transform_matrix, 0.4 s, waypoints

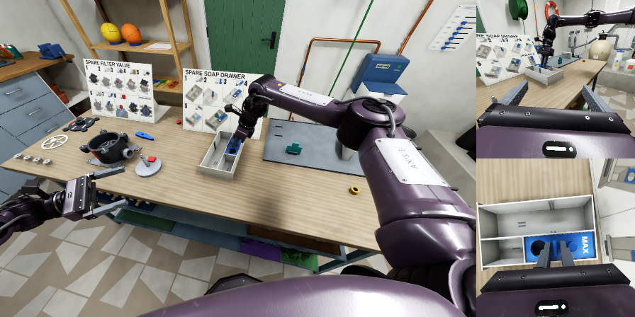R 655 -103 63, 17 35 -92, 90 -44 0, 18. L 456 278 137, 27 -96 -7, -96 -26 -11, 110. Base. Camera 132 -14 543, 66 -13 -74, -20 -98 0
right matrix: 0.402 0.900 0.171 0.655 0.830 -0.436 0.348 -0.103 0.387 0.002 -0.922 0.063; gripper: 0.018
left matrix: -0.083 -0.960 0.268 0.456 -0.096 -0.260 -0.961 0.278 0.992 -0.106 -0.070 0.137; gripper: 0.110
base: 0.000 0.000 0.000

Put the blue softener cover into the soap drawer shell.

right matrix: 0.400 0.900 0.171 0.656 0.830 -0.436 0.348 -0.103 0.388 0.003 -0.922 0.074; gripper: 0.024
left matrix: -0.084 -0.960 0.268 0.456 -0.097 -0.260 -0.961 0.277 0.992 -0.107 -0.071 0.138
